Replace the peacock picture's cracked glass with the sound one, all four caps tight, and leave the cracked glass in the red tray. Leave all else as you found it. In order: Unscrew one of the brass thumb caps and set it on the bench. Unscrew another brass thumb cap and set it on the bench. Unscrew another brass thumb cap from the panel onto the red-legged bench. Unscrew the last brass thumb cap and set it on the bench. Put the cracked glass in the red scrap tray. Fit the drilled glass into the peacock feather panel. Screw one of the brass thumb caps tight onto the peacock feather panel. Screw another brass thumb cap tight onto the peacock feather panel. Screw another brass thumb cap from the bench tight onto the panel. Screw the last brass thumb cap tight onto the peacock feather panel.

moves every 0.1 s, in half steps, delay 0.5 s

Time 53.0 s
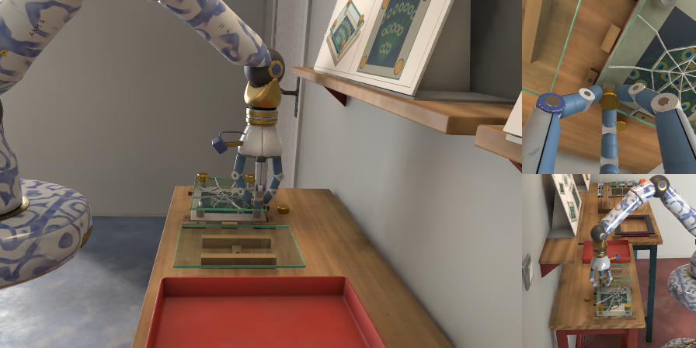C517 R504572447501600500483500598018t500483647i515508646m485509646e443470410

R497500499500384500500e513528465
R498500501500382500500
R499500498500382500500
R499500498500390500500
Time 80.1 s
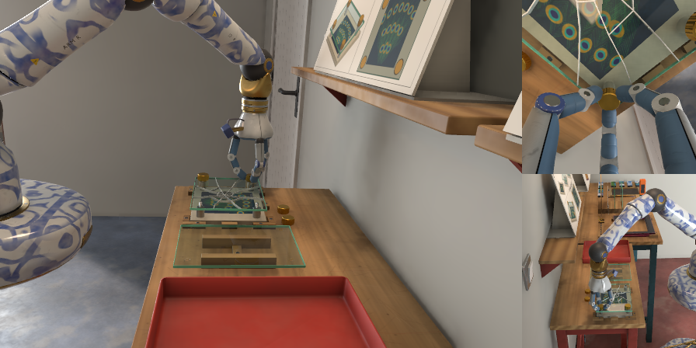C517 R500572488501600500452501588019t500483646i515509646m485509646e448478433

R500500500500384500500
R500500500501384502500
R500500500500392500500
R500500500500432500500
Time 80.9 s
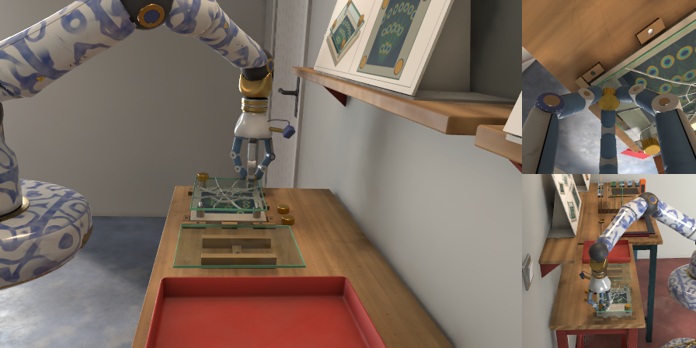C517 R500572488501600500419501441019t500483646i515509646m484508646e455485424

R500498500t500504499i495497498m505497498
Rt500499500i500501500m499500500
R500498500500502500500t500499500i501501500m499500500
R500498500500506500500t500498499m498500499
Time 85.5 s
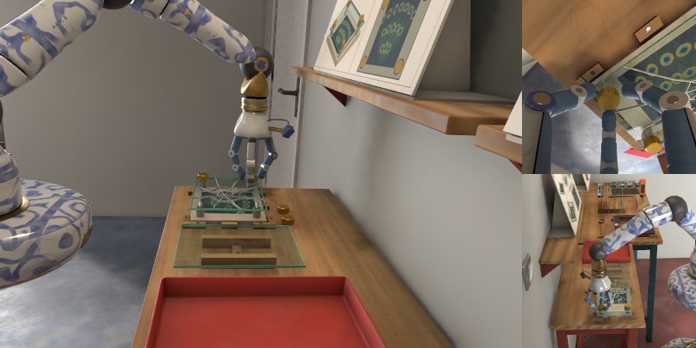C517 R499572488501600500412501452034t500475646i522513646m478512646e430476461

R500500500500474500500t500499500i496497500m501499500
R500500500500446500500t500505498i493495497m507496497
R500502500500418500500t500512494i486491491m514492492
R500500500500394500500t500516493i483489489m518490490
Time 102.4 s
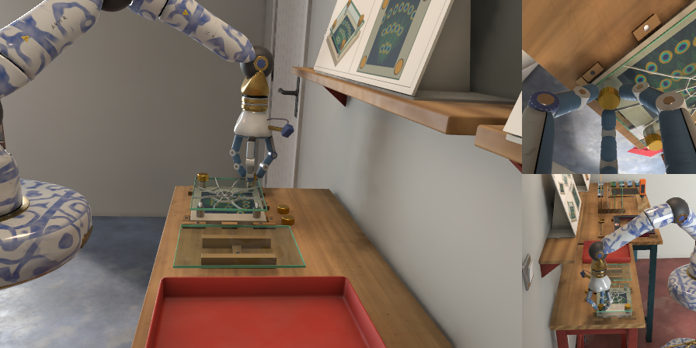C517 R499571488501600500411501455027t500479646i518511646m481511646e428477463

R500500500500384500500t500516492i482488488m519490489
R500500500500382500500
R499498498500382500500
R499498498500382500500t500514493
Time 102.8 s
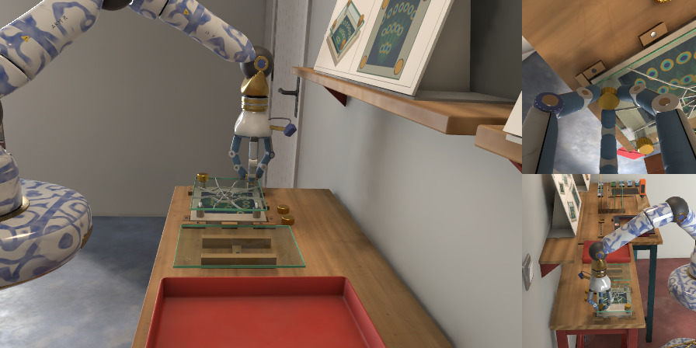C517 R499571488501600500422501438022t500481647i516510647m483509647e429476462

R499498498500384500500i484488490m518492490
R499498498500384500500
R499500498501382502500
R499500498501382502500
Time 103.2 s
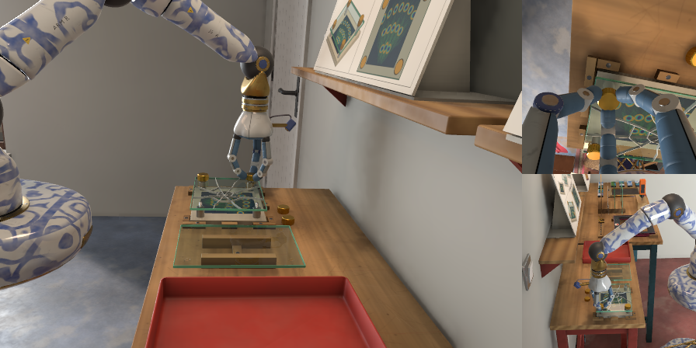C517 R500571488501600500490500400019t500482646i514509646m484508645e432475457

R499498498500384500500
R499498498500384500500
R499500498500384500500i483487489
R499500498500384500500
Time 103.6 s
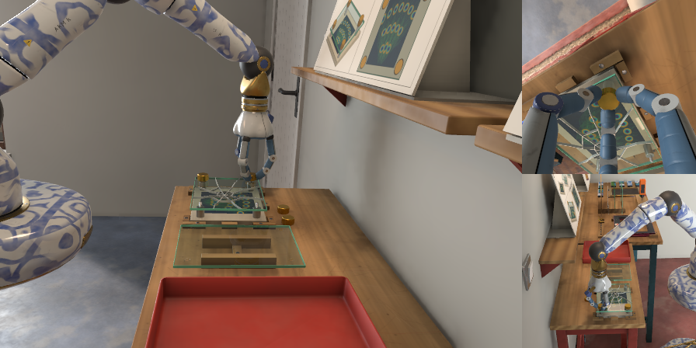C517 R500571488501600500561499420019t500482646i514509646m484508645e435474452

R501498497500382500500
R501498497498382501500
R501500497498382501500
R501500497500384500500
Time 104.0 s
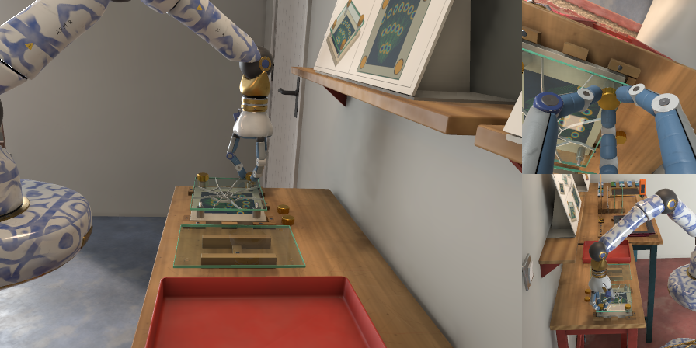C517 R499571488501600500600499494019t500483646i514509646m485508645e438473447

R501500497500382500500
R500500500500384500500
R502498499500384500500
R501498497500384500500
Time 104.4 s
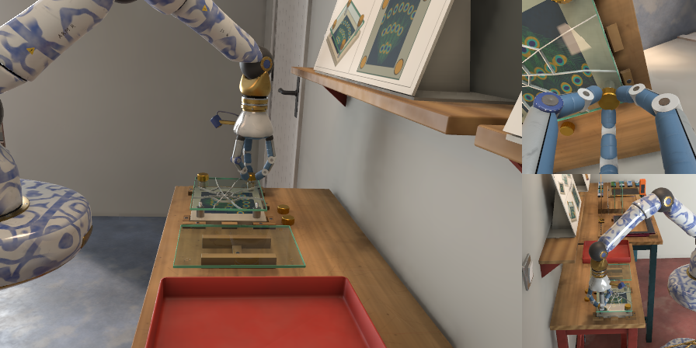C517 R499571488501600500561499579019t500483646i515509646m485508645e441474442

R501500497500382500500
R499500498500382500500
R500498500500382500500i484486489
R500500500500384500500
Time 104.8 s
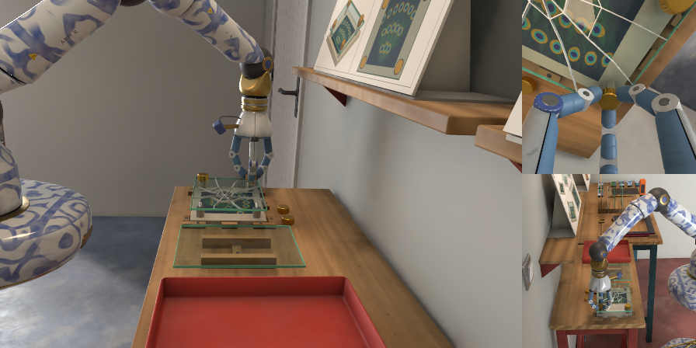C517 R499571488501600500480500598019t500483646i514509646m485508645e445476437

R500500500500384500500
R499500498500384500500
R500498500500382500500
R500498500500390500500
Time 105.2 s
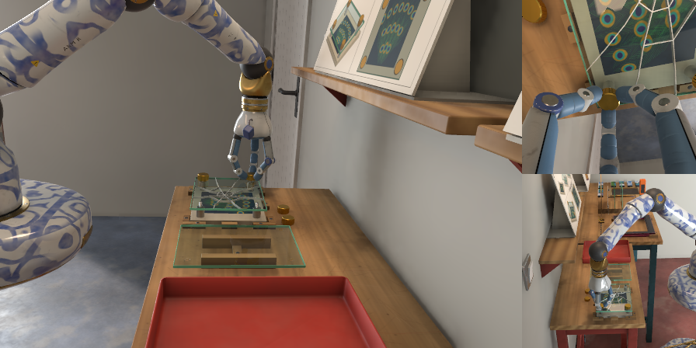C517 R500571488501600500413501549019t500483646i514509646m484508645e448478432

R500496500500430500500
R499494498500472500500
R500492500500494500500
R500490500500498500500
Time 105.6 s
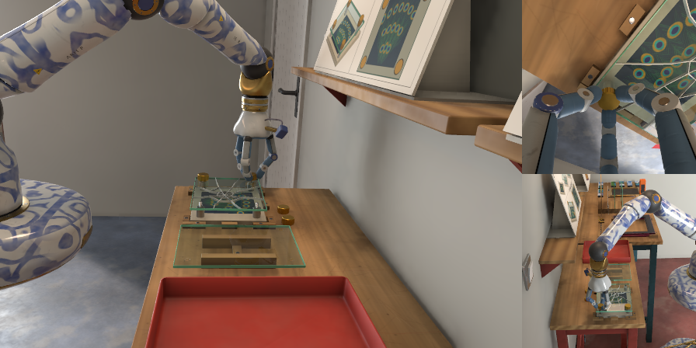C517 R500571488501600500406501466019t500482646i515508646m485509645e452481427

R498492501
hold
hold
hold
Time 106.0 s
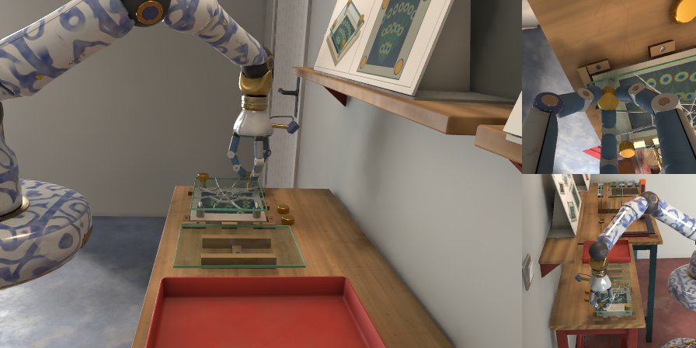C517 R500571487501600500436501423019t500482646i515508646m485509645e454484424

R506486501500540500500i483488489m517490490
R511474502502582499500
R518476502502602496500
R525486505503604493500
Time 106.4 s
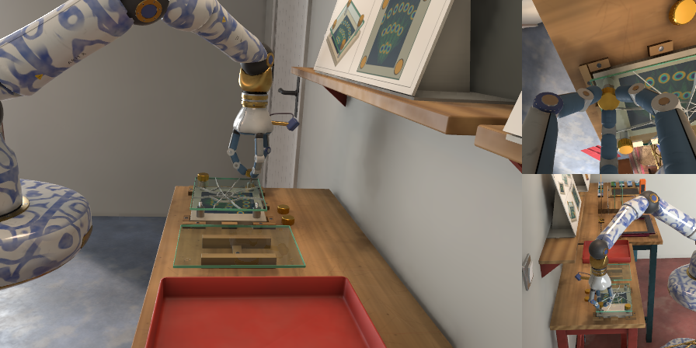C517 R499569488501600500437501422019t500482646i515508646m485509645e453483424

R531494506504604492500
R531496506506606491500
R532498505507606493500
R531500506510606493500
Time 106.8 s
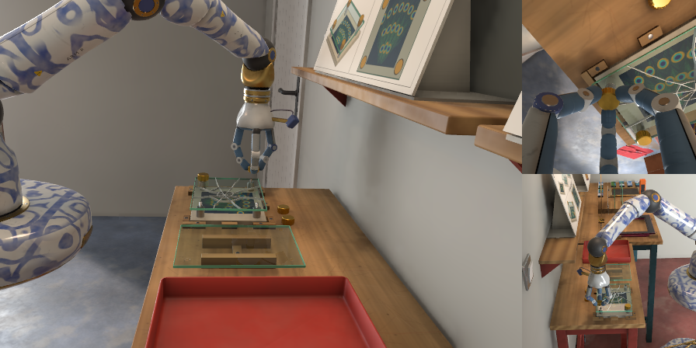C517 R501566488502600500412502452019t500482646i515508646m485508645e452481426

R531506506509606496500
R528512506511608498500
R519522504511610498500
R513528501510610501500
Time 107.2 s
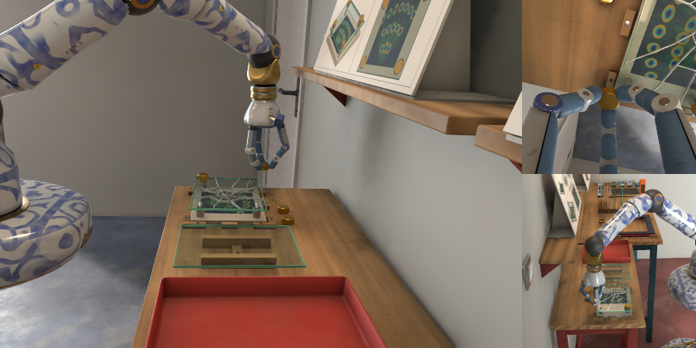C517 R508565489508600501404507526019t500482646i515508646m485508645e449479431

R506532501511610502500
R503534501510604501500
R500538500509580499500
R499542498506550498500
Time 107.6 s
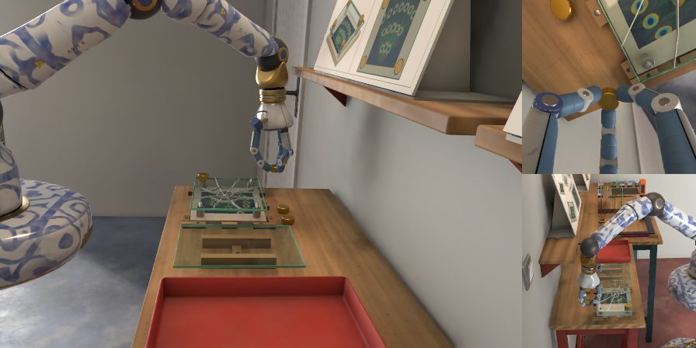C517 R514567490511599501451504587019t500482646i515508646m485508645e449480437

R499536498503522501500
R500524500
R500512500
R500504500500500500500
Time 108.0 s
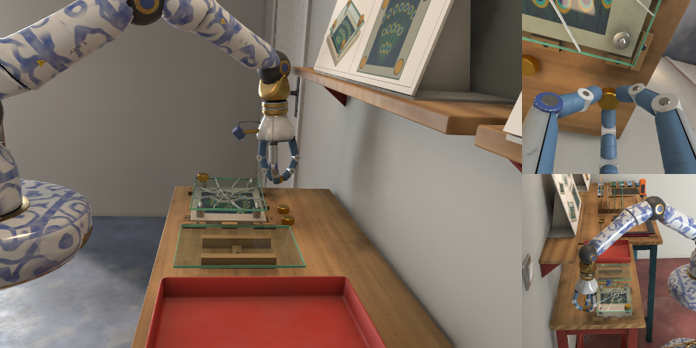C517 R515574490511599501525496597019t500482646i515508646m485508645e448483443

hold
hold
Rt500508497i491493495m509495496
Rt500500501i499500500m501500500
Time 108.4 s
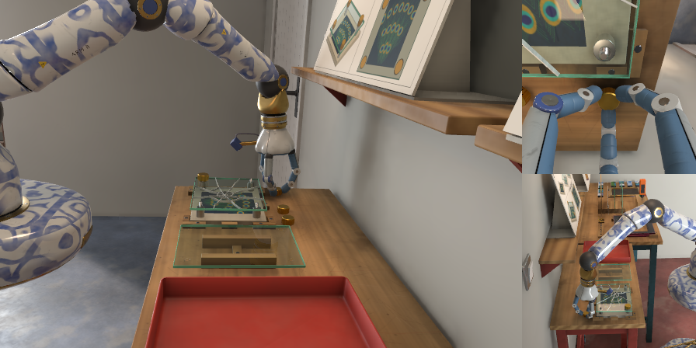C517 R515580490511599501540495592019t500482646i515508646m485508645e449485445

Rt500499500i501500500m499500500
R500498500t500499500i501501500m499501500
R500484500t500498499i502500499m499501499
R500468500500506500500t500497499i502501499m498501499
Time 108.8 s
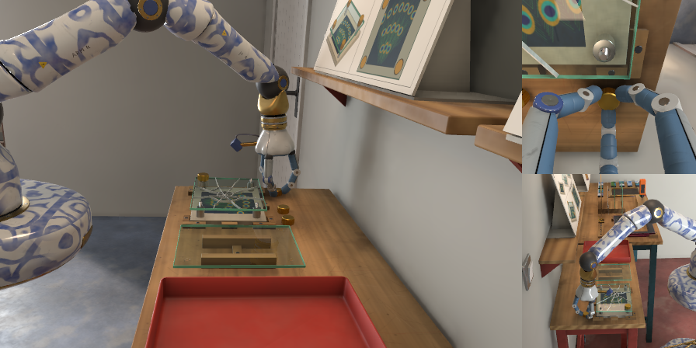C517 R515581490511599501540495592019t500482646i515508646m485508645e449485445

R499452498504534499500t500494500i506503500m495503500
R497446499507566500500m495503501
R490444499508592502500t500496501i505503501m496503501
R479450497509606503500
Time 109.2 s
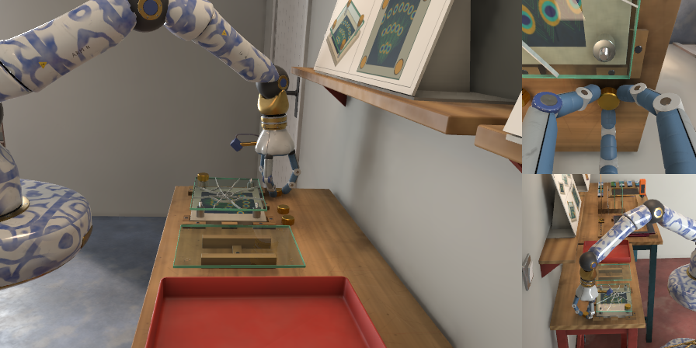C517 R515581490511599501540495592023t500480646i516510646m482509646e449485445

R463468496511610505500
R450484493511610505500
R444494492508608504500
R443498490508610504500
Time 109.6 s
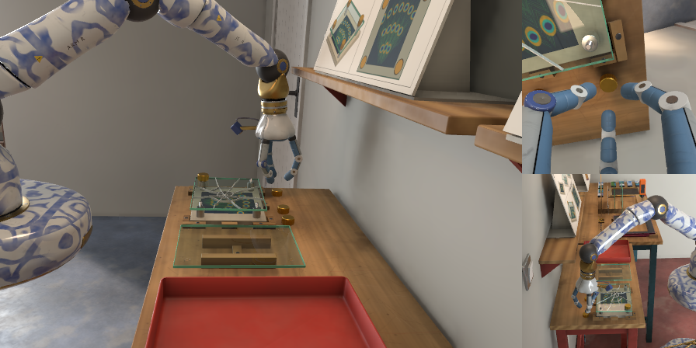C517 R515571490511599501567491574034t500475646i521512646m478512646e446481445

R443500490508610504500e460470505
R441500491506610506500
R442498493506610506500
R442500493504610507500
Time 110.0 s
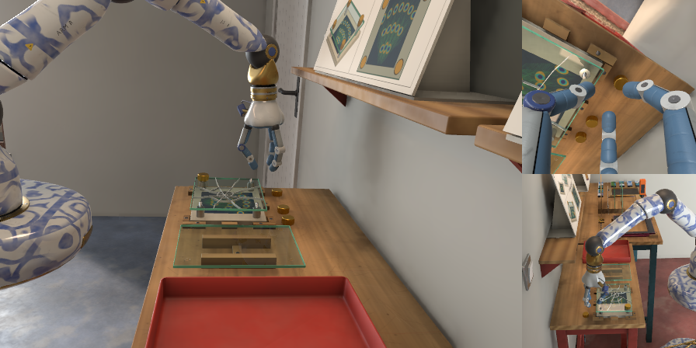C517 R506565489509600501600491503037t500474647i523513646m477513646e438474447

R441500491503610505500
R444500492503610505500
R444498492503610505500
R446502490502610506500
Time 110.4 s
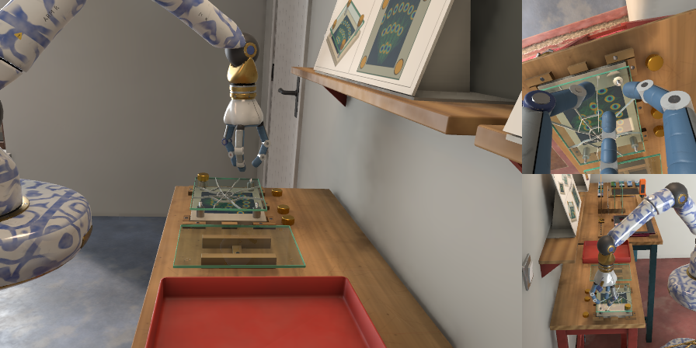C517 R494565488507600501571496430037t500474647i523513646m477513646e429467449

R452514493499606506500
R462528494498600504500
R479534497499584503500
R492530498500566500500e491512530
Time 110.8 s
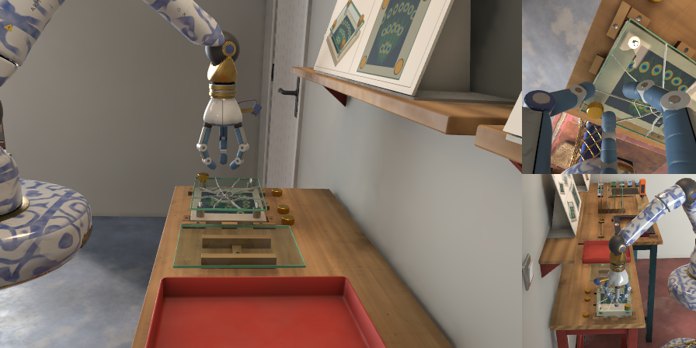C517 R481565486504600501498501400037t500474647i523513646m477513646e419462450

R499518498500536500500e491510526
R498504501500512500500
R500500500
hold
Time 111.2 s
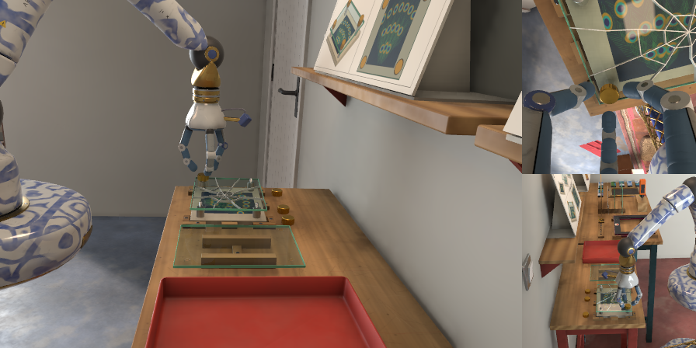C517 R473568485501600500436501423037t500474647i523513646m477513646e412460453

Rt500503500i498499500m502499500
Rt500505500i496498500m504498500
Rt500505500
R500500500500498500500t500505500i496498500m504498500e494504509
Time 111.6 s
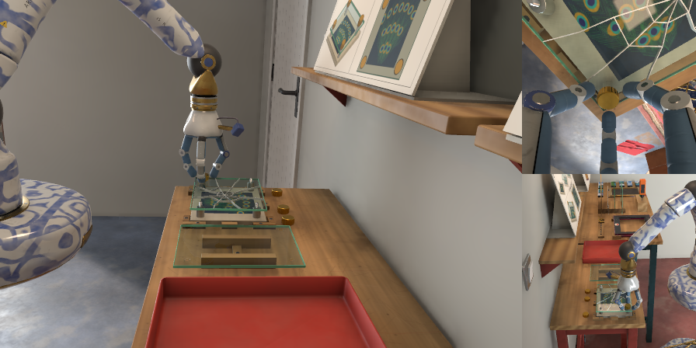C517 R471572485501600500416501446037t500474647i523513646m477513646e411462457

Rt500505500i496498500m504498500e492504513
R500500500500498500500t500505500i496498500m504498500
Rt500500499i496498500m504498500
R500500500500498500500t500499499i496497500m499500500
R500500500500496500500i496497500
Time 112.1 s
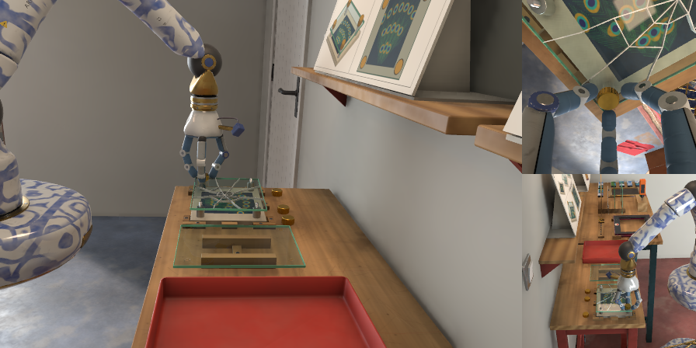C517 R472572485501600500416501446030t500478647i520512646m480512646e411462457

R500500500500484500500t500508498i494496497m507496497
R500500500500470500500t500513495i488493492m514492493
R500500500500452500500t500512496
R500500500500438500500t500512495i487492492m515492493
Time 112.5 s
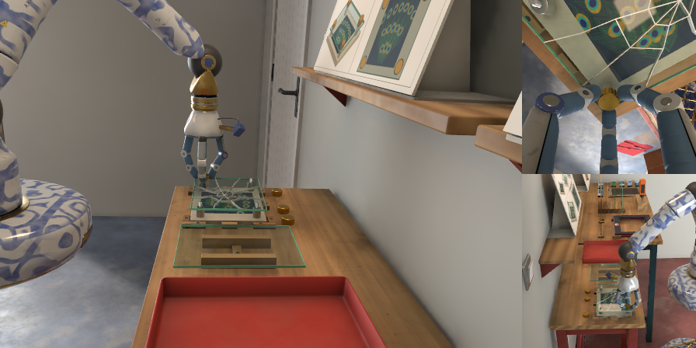C517 R472572485501600500417501445023t500481647i516510646m483510647e410463459

R498500501500422500500i488491493
R498500501500410500500t500513494i487491493m516492492
R499500498500398500500t500514493i485490491m517491491
R499500498500388500500t500516492i483489489m519490489
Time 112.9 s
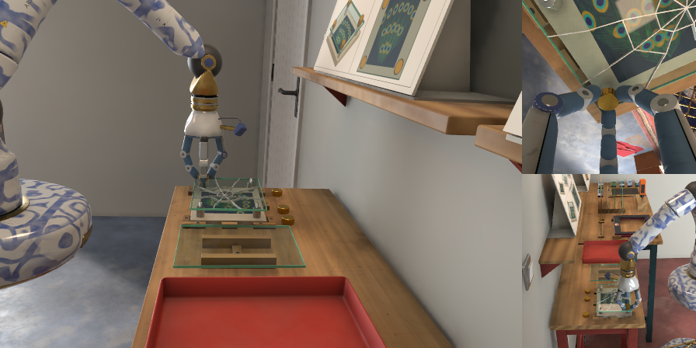C517 R472572485501600500424501436020t500482646i514509646m483509646e410462458

R499500498500384500500t500517492i482488489m520490489
R499500498500382500500
R499500498500382500500
R501500497500382500500
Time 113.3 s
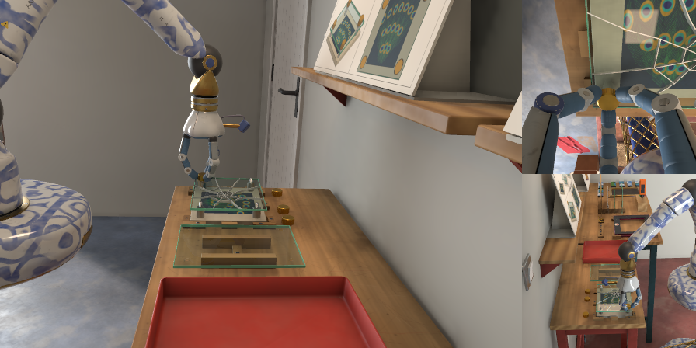C517 R472572485501600500460500408019t500482646i514509646m484509646e413461455

R501500497498382501500
R501500497498382501500
R501500497501382502500
R501500497501384502500
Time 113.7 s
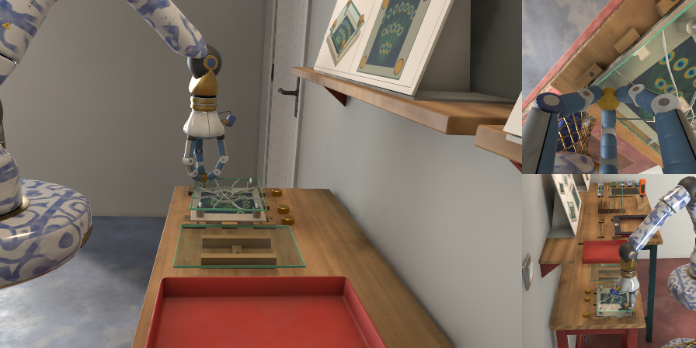C517 R472572485501600500540500408019t500483646i514509646m484509646e416460450

R502500499500382500500
R502500499500382500500
R502500499500382500500
R502500499500384500500
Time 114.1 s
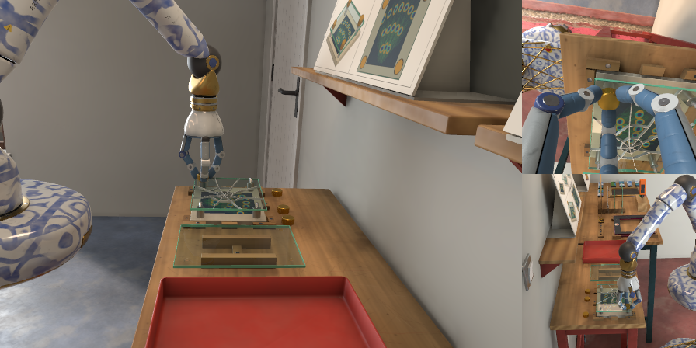C517 R472572485501600500598499482019t500483646i514509646m485509646e420460446

R502500499500382500500
R502500499500382500500
R502500499500382500500
R502500499500382500500
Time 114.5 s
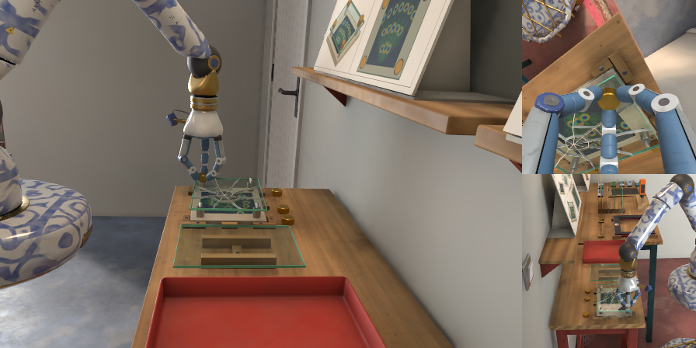C517 R472572485501600500578499563019t500483646i514509646m485509646e423460441

R502500499500382500500
R502500499500382500500i483487489m520491489
R500500500500384500500
R500500500500384500500
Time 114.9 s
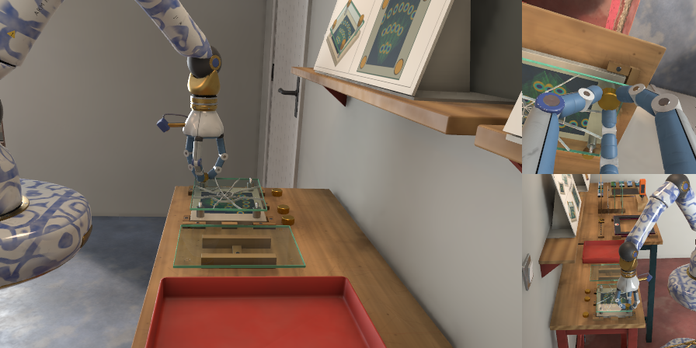C517 R472572485501600500503500600019t500483646i514509646m485509646e427461437

R500500500500382500500
R500500500500382500500
R500500500500382500500
R500500500500382500500
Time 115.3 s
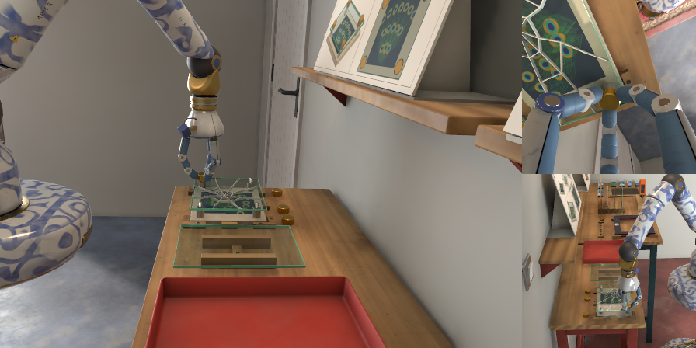C517 R472572485501600500426501567019t500483646i514510646m485509646e431462432

R500500500500382500500
R499500498500390500500e539534462
R500500500500430500500
hold
